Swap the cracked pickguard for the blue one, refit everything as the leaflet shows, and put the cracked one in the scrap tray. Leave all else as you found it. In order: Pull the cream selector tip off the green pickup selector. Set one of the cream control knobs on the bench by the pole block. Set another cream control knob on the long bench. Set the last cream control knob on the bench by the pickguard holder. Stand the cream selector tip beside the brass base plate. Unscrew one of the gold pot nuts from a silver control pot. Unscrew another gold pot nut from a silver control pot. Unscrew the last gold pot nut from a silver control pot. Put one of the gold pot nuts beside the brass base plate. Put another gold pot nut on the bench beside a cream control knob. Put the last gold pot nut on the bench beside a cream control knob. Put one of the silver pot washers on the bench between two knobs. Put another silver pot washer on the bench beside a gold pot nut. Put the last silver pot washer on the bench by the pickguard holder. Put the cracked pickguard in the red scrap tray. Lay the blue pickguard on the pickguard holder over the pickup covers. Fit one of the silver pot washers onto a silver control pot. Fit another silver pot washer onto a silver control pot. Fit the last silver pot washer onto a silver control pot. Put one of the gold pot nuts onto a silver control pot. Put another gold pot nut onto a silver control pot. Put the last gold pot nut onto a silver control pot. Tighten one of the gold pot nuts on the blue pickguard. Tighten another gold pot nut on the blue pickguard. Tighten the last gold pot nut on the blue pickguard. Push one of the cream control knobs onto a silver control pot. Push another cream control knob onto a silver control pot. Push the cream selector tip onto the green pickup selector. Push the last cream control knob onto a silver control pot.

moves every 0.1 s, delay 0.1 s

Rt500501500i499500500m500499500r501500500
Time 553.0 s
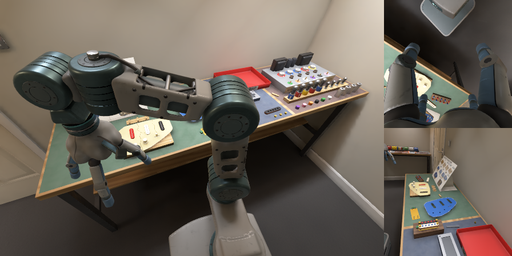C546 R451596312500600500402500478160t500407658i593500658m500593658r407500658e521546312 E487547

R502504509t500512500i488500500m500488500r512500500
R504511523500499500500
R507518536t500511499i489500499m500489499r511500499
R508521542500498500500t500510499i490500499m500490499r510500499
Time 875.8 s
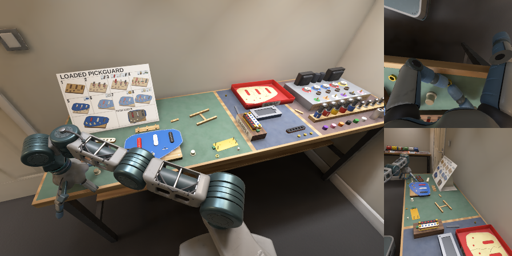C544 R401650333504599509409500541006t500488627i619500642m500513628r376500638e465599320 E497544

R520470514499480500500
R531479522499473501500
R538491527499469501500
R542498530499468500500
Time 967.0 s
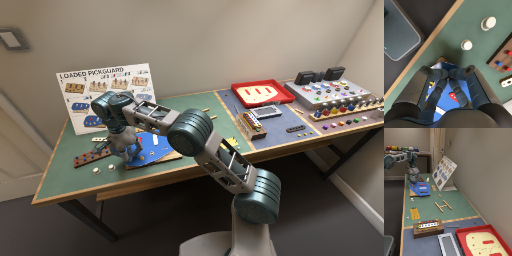C544 R440639359500600500499500600009t500487657i514500657m500515657r485500657e504572328 E497544

R501503502500557500500m502492496e501502501
R501503502500557500500m502492496
R502503502500557500500m502492496
R501503502500557500500m502492496
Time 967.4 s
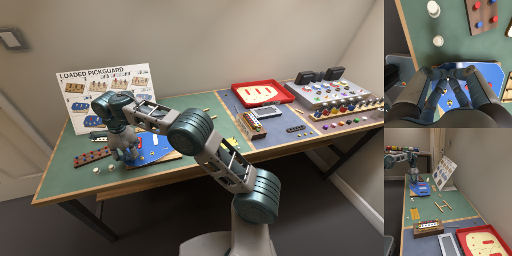C544 R440639359500600500573500568009t500487657i514500657m500515657r485500657e505571328 E497544

R502503502500557499500i492500496m502492496e499499500
R502503502500557499500m502492496
R502503501500554500500m502492496e501500500
R502503501500534500500m502492496
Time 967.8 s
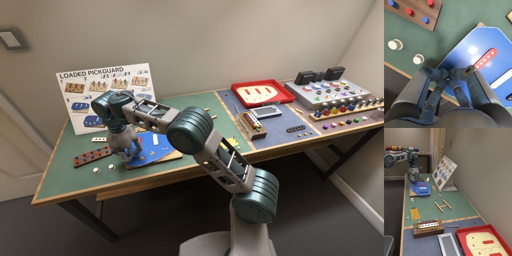C544 R440638359500600500600500494009t500487657i514500657m500515657r485500657e505570328 E497544

R501503501500513499500i492500496m502492496
Rm502492496r506500497
Rm502492496
R502502501500497500500t500504498i494500497m502494497r504500498
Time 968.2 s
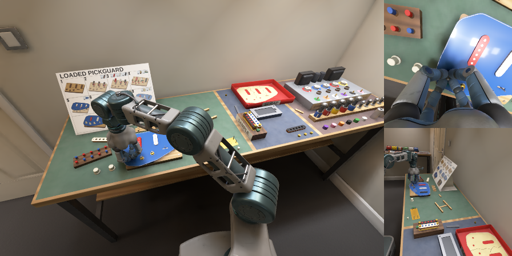C544 R439638359500600500599500483009t500487657i513500656m500515657r485500657e504571328 E497544

R502501500500476500500t500501499i498500499m501498499r502500499
R502500500500454500500t500499500i501500500m500501500r499500500
R501499501500443499500t500497500i504500500m500504500r497500500
R501500501500441499500t500496500i504500500m500504500r497500500e499505500
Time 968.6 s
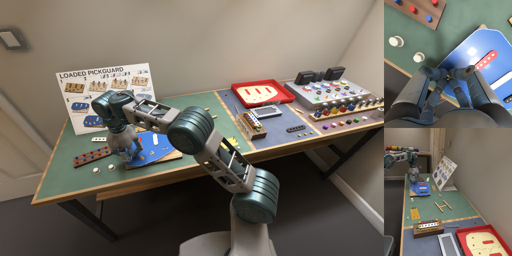C544 R440638359500600500592500539012t500485657i515500656m500516657r482500657e504570327 E497544

R500500500500441500500m500502500
R501500500500441500500
R500500500500440500500r501500500
R500500500500440500500r501500500e501504500
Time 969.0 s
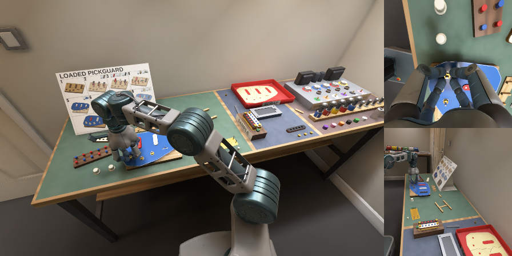C544 R440638359500600500527500596018t500482657i518500657m500518657r481500657e504571327 E497544

R500500500500441500500t500499500
R500500500500441500500m500501500r499500500
R500500500500441500500r499500500
R500500500500441500500i501500500e501503500
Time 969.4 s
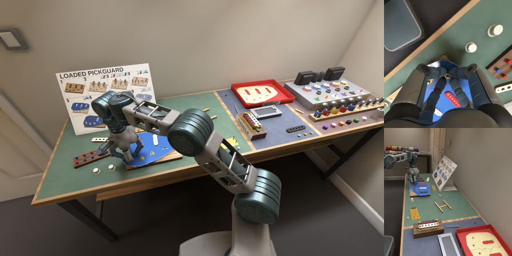C544 R440639359500600500442500582019t500481657i518500657m500519657r481500657e505572327 E497544

R500500500500441500500
R500500500500441500500
R500500500500441499500t500499500
R500500500500440499500i501500501m500501501e499503499
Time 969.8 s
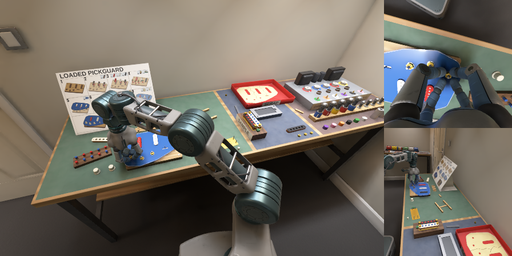C544 R440638359500600500402500518019t500481657i519500657m500519657r481500657e505572328 E497544

R500500500500440500500
R501500500500441500500
R500500500500441500500r499500500
R500500500500441500500e499502501
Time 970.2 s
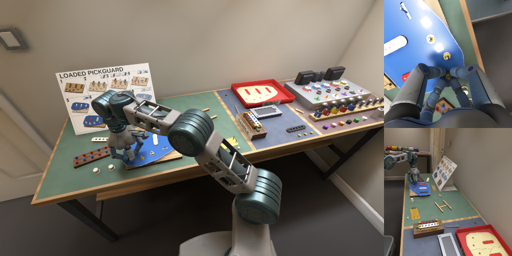C544 R440638359500600500433500426021t500480657i520500658m500520658r481500657e505572328 E497544

R500500500500441500500
R500500500500441500500
R500500499500441500500
R500500500500441500500
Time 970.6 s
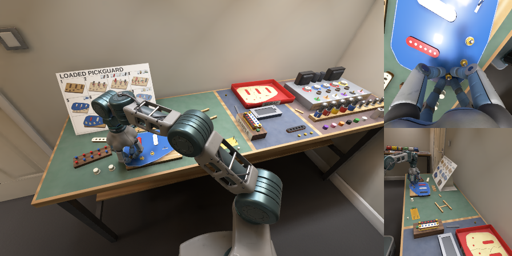C544 R440638359500600500515500401021t500480657i520500658m500520658r480500657e505573328 E497544

R500502500500441500500
R500504500500445500500e501505499
R500504500500465500500
Ri501500500
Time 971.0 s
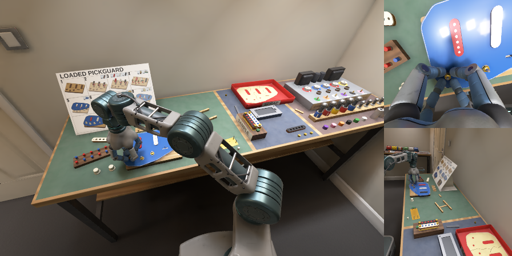C544 R440639359500600500578500437020t500480657i519500657m500519657r480500657e504574328 E497544

R500503500500498500500
Ri502500501r500500501
Rt500499501
Rt500504501i497500501m500496501r504500501
Ri496500500m500496500r505500500
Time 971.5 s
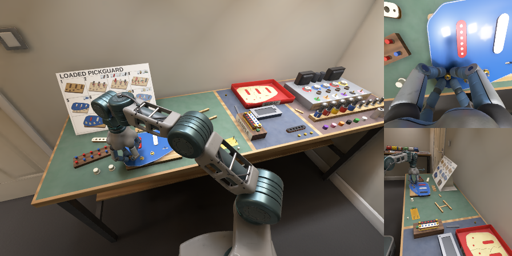C544 R440638359500600500579500439020t500480657i519500657m500519657r481500657e505574328 E497544

Rt500505500i495500500m500495500r505500500
Rt500506500i494500500m500494500r501500500
Rt500506500i495500500m500499500
Rt500501499i499500499m500498499r502500499
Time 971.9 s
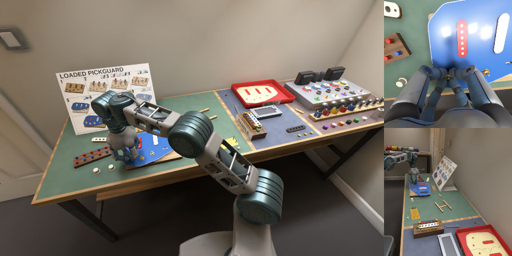C544 R440638359500600500579500439010t500486658i515500658m500515658r483500658e505574328 E497544

Rt500503497i494500496m500493496r508500496
Rt500505496i491500494m500488494r513500494
R500504501500505500500i491500495m500489495r511500495
R500504501500526500500m500491496
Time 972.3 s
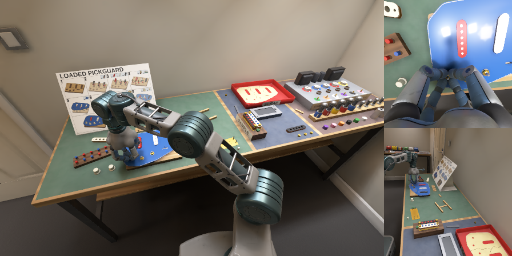C544 R440638359500600500578500437009t500487657i514500657m500514657r485500657e504574328 E497544

R500504501500548500500t500504498i493500497m500492496r508500496
R500504501500558500500
R500504501500560500500e501503500
R500503501500561500500
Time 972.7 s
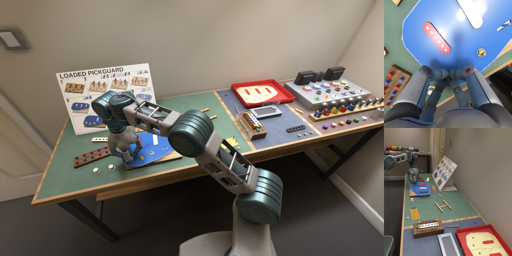C544 R440638359500600500512500401009t500487657i514500657m500515657r485500657e505574328 E497544

R500503501500561500500
R500503501500561500500
R500503501500561500500
R500503501500561500500
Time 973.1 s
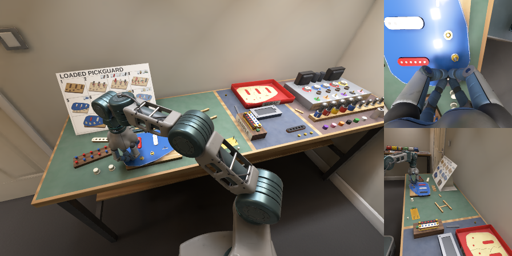C544 R440638359500600500430500429008t500487657i514500657m500515657r485500657e505573328 E497544

R500503501500561500500
R500504502499561500500e500504503
R500503502499561500500e500504503
R500503502500561500500
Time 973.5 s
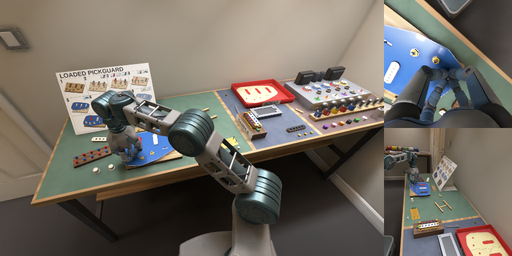C544 R440638359500600500400500510008t500487657i514500657m500514657r485500657e505572328 E497544

R500503502500561500500
R500503502500561500500e500501501
R500504502500561500500
R500503502500561500500
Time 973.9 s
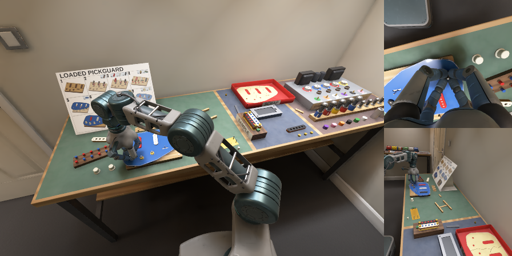C544 R440639359500600500445500584008t500487657i514500657m500514657r486500657e505573328 E497544

R500503502500561500500
R501503502500561500500
R501503502500562500500e500502501
R501503502500562500500m500494497r507500497
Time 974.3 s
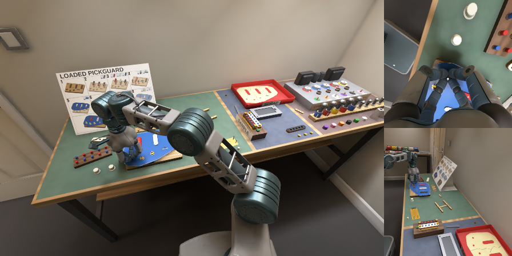C544 R440639359500600500531500595008t500487657i514500657m500514657r485500657e505572328 E497544

R501503502500561500500
R501503501500561500500
R501503501500561500500
R501503501500561500500e500501500
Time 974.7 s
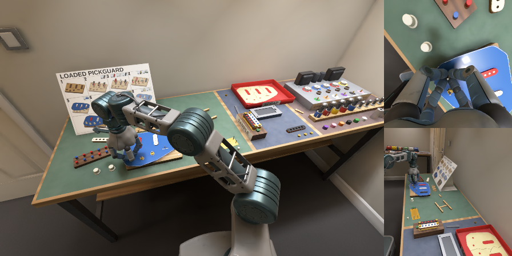C544 R440639359500600500594500535008t500487657i514500657m500514657r485500657e505571327 E497544

R501503501500557500500
R501503501500536500500
R500503501500514499500
hold
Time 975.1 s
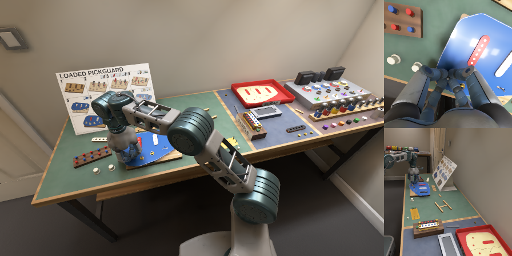C544 R440638359500600500598500482008t500487657i514500657m500514657r485500657e504571327 E497544

hold
R501502501500476500500t500503499i494500497m500495498r505500498
R501500501499451500500t500501499i498500499m500498499r502500499e502502502
R501500501499442500500t500499500i501500500m500501500r499500500
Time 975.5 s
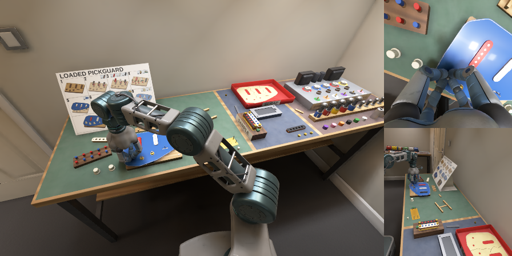C544 R440638359500600500598500518008t500487657i513500657m500514657r485500657e504571328 E497544

R501501501500441500500t500497500i504500500m500504500r497500500
R500501501500441500500t500496500i505500500m500505500r495500500
R501501500500441500500
R501501500500441500500t500498500r499500500e501503500
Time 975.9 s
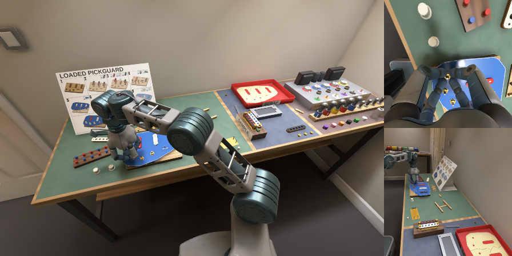C544 R440638359500600500549500587016t500483657i517500657m500518657r481500657e505571327 E497544

R500500500500441500500
R499500500500441500500t500499500i501500500r500500501
R499500500500441500500r499500500
R500500500500441500500r499500500e500503500
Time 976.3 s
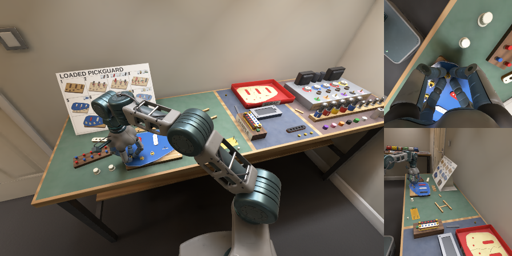C544 R440638359500600500463500593018t500482657i519500657m500519657r481500657e505572328 E497544

R500500500500441500500
R500500500500441500500
R501500500500441500500t500499500
R500500500500441500500i501500501m500501501e499503501
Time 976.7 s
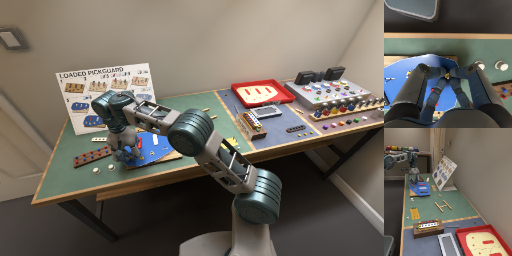C544 R440638359500600500404500529018t500481657i519500657m500519657r481500657e505572328 E497544

R500500501500441500500
R500501500500441500500
R500500500500441500500
R501500500500441500500t500500501i501500500
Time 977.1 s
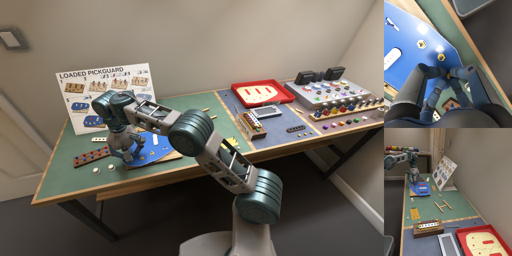C544 R440638359500600500417500444020t500480657i519500657m500519657r481500657e505573328 E497544

R500500500500441500500
R500500500501441500500
R500501499501441500500
R500501499500441500500t500499500
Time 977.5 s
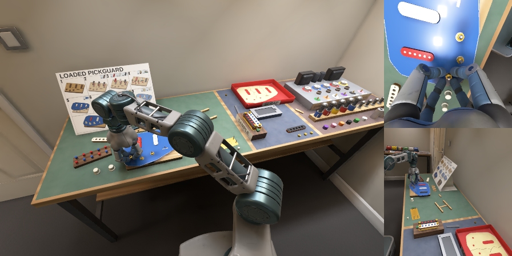C544 R440638359500600500491500400020t500481658i520500657m500519658r481500657e505573328 E497544

R500501500500441500500
R500502500500441500500e501506500
R500504500500445500500m500501500
R500504501500465500500
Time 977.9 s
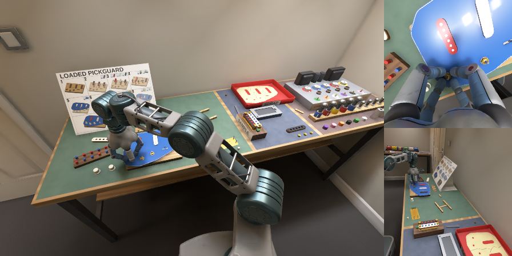C544 R440639359500600500570500428019t500481657i520500657m500519657r481500657e505575328 E497544

hold
Rr499500501
Rm500502501
Rt500503501i496500501m500497501r504500501
Rt500504501
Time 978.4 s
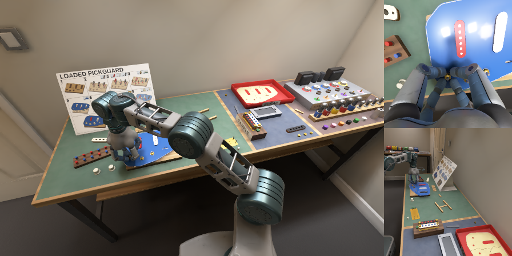C544 R440639360500600500577500437019t500481657i519500657m500519657r481500657e505575328 E497544

R500504500t500505500m500496500r505500500
Rt500506500i495500500m500495500r501500500
Rt500501500i494500500m500499500
hold
